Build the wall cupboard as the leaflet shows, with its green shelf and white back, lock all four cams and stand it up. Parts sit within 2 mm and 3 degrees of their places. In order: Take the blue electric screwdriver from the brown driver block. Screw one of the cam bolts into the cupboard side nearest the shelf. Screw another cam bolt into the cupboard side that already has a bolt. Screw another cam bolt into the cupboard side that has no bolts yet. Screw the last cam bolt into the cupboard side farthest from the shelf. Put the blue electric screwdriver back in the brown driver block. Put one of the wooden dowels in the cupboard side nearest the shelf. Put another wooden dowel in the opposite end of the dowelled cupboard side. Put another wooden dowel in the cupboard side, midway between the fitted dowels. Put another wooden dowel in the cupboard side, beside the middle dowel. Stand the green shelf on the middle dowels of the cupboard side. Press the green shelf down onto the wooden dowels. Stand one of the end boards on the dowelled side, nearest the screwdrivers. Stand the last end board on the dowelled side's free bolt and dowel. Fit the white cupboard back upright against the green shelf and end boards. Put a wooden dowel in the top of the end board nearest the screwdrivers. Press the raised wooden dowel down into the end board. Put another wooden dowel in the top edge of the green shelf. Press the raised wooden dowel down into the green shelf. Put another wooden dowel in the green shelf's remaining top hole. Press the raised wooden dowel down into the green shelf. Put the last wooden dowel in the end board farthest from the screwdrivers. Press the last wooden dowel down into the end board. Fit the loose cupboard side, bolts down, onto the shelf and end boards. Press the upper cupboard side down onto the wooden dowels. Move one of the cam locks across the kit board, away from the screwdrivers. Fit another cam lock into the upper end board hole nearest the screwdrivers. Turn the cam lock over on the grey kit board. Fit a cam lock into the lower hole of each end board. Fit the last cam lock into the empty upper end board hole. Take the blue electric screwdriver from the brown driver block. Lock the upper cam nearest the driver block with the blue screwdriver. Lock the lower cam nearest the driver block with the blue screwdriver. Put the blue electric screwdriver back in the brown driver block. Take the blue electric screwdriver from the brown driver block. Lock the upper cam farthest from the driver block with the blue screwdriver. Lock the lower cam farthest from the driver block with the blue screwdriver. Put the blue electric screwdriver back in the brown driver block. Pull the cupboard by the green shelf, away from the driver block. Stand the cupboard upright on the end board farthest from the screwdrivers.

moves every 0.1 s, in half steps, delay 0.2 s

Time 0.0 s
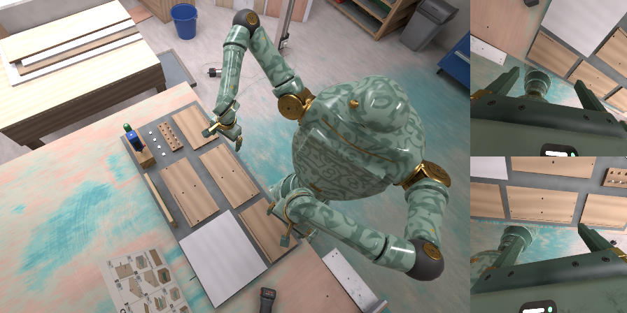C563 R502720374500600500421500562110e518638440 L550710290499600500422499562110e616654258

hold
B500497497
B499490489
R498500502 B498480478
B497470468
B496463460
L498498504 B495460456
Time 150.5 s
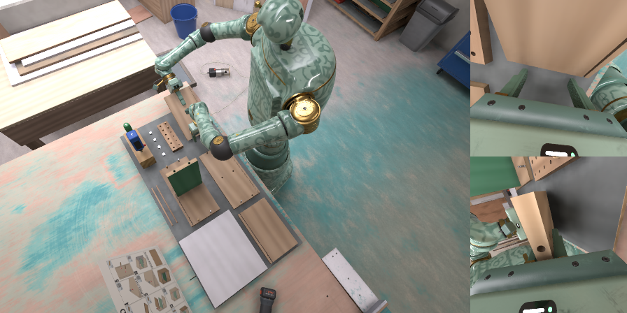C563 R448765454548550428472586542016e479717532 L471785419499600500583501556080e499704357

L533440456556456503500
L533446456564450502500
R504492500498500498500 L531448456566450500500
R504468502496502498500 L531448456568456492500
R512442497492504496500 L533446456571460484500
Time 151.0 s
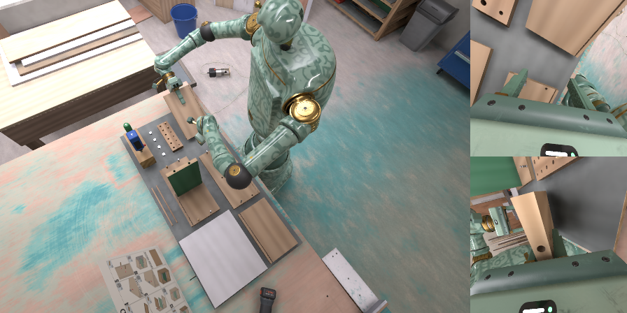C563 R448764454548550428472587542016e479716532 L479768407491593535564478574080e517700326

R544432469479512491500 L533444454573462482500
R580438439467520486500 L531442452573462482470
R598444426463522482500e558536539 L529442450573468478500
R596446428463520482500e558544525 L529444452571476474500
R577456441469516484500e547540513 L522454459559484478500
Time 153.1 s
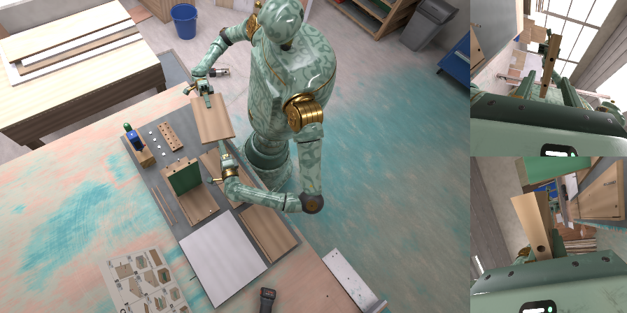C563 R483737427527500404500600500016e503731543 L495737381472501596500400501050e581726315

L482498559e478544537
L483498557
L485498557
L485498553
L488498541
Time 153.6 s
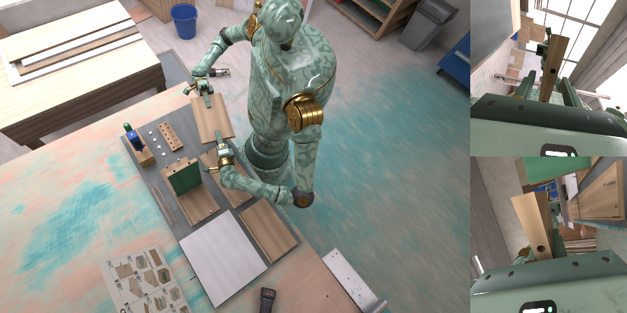C563 R483737427527500404500600500016e503731543 L491737395473500596500400500050e576736323

L494500528
hold
L500500504
hold
L502498500500500500460
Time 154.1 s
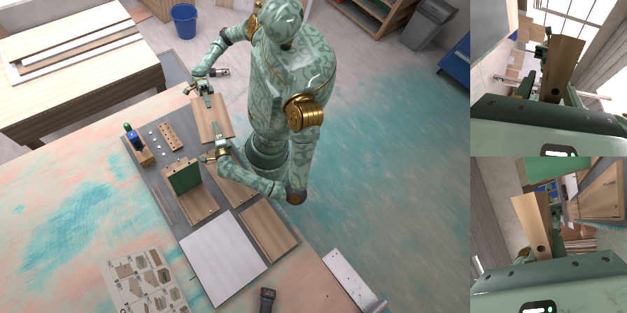C563 R483737427527500404500600500016e503731543 L488737404473500596500400500050e572740327

L502498500500500500460
L500500500500500500468
hold
hold
hold
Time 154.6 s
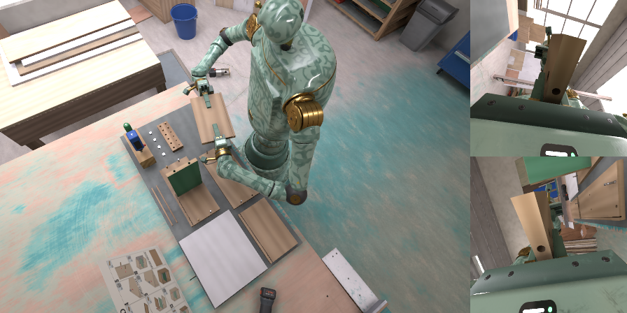C563 R483737427527499404500600500016e503732543 L488737404473500596500400500015e572740327

R502498500500500500534
hold
hold
hold
hold
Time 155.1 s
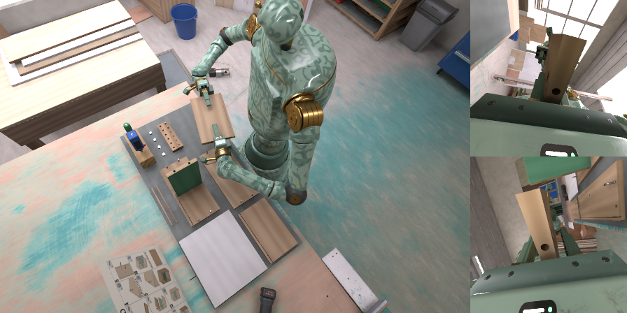C563 R483737427527500404500600500050e503731543 L488738404473501596500400501015e571740327

hold
R500500506
R497500514
R494500526 L504496496
R488498539e519496519 L507496484
R487498549e527498518 L512498465
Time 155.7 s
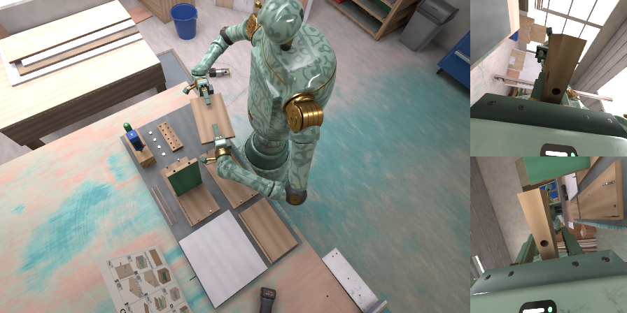C563 R482737429527500404501600500050e503731544 L488737404473501596500400501015e571740327

R487500551e529498518 L517498445
R490500541e521498513 L515494445493500510500
L508490461476502526500
R492496504500498504500 L499484484460504540500
R484494503505498514500e496504492 L494478498451506551500
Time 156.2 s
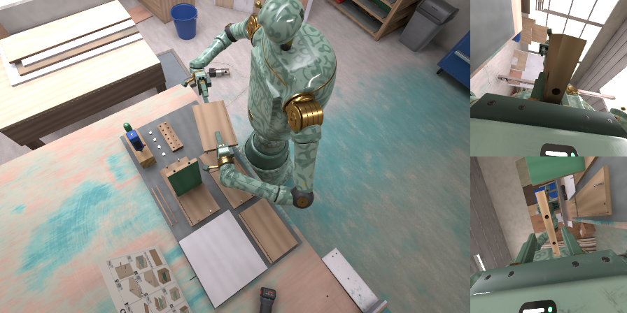C563 R479737440527500404500600500050e509730549 L491737393473504596504400505015e576735322

R474492504510500525500e490502493 L488478507449510555500
R464492502512500537500 L483480509447514555500
R452494497517498547500 L474484508447518555500
R441498490522496557500 L470488504447522553500
R435502484524494563500 L466490500449528551500
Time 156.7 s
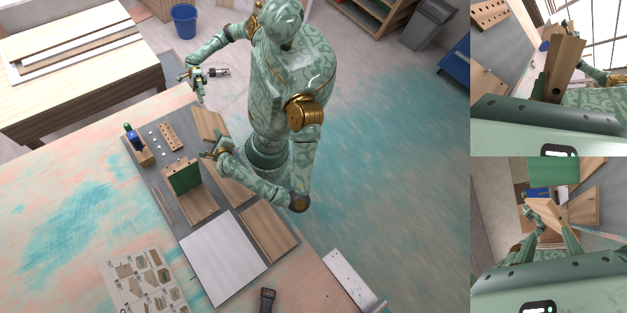C563 R473735440527513404479598507050e507730548 L488733393472537589549426546015e570729316

R431502478524490567500 L462492498449532549500
R428506472528484566500 L456496497451536547500
R426512466530480566500 L452496495453540543500
R425520458532476566510 L447496493452544537500e415482523
R429526448534472566500 L445496493454544535500
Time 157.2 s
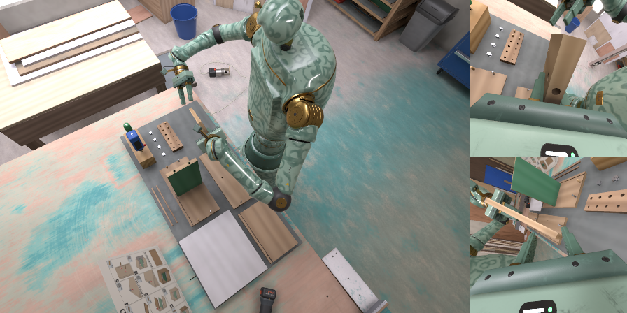C563 R455737435519547414429567521050e491725539 L478732393473564572585481549015e551725317

R434534436536470564500 L443496493456546533500
R439542426536470558500 L443496491460550529500
R451544427531474546500 L441494490461554522500
R470538442522482533500 L441494488461554518500
R486526463513490521500 L441494486461554516500
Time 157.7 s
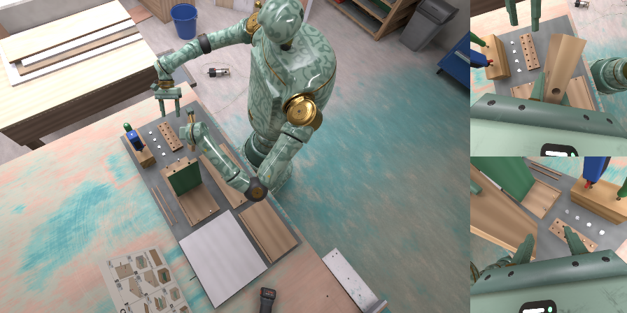C563 R437746419504576436401513509060e474721516 L463732391479584551598520506015e529718324

R497512484 L445494485463554514500
L447494481465556510500
L449496477464556504500e443464556
L452498473464554500500
L454500469466552498500
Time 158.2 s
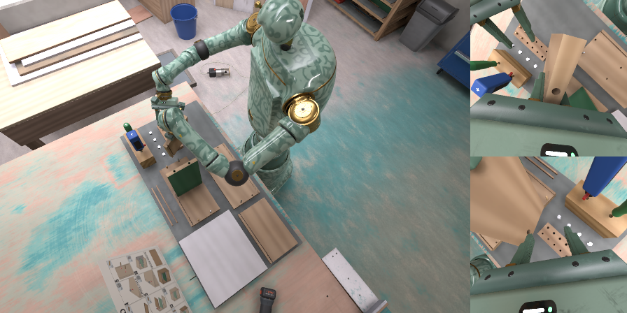C563 R434750412498582442400500503060e471721504 L448731387490596526583523450015e511707335

L462502466472544498500
L472502472480534497500
L485502481488520499500
hold
R502498500 L502498498498500500500
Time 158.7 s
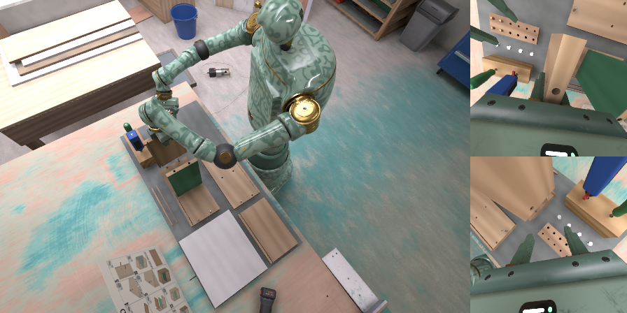C563 R434750412498582442400501504060e471721504 L438732379499600503556503417015e501699348

L502498500
hold
L502498500500500500500
hold
hold
hold
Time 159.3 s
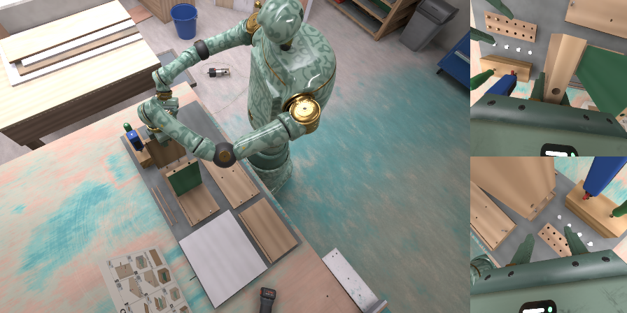C563 R434750412499582442400501504060e471721504 L437733379499600501555502417015e501699349

hold
hold
R502498502
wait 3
L500500502498500500500
L500504502
L500510502
L500512502
L502514500
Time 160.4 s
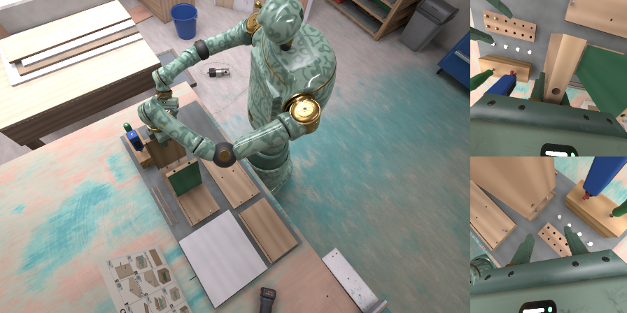C563 R434750412499582442400501504060e471721504 L437733379499600500555501417015e501699349

L502512500498500500500
L502512500
L500510500
L500508500
hold
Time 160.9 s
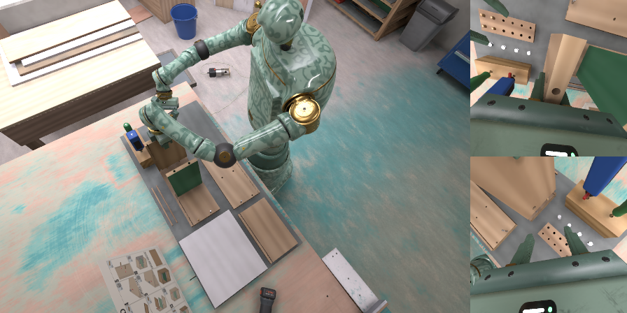C563 R434750412498582442400501504060e471721504 L437738379499600500555500417015e501702350

L502504500
hold
hold
hold
L500506498
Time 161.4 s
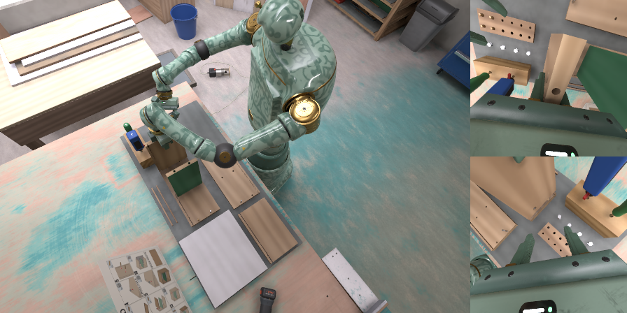C563 R434750412498582442400501504060e471721504 L437739379499600500555500416015e501702350

L500510498
L500516498
L500524498
L498530498
L498532498
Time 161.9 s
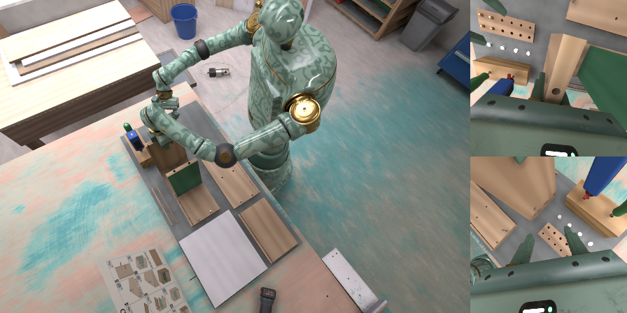C563 R434750412498582442400501504060e471721504 L437739379499600500555500416015e502703350

L498536498
L498540496
R496502498500500500500 L498540496
L498538496
hold
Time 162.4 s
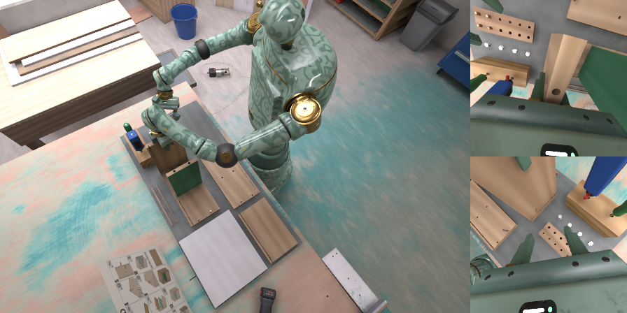C563 R435750412498582442400500504060e471721504 L437742379498600499555500417015e502705351

hold
hold
L500534498
L500536498
L502538496
L502538498
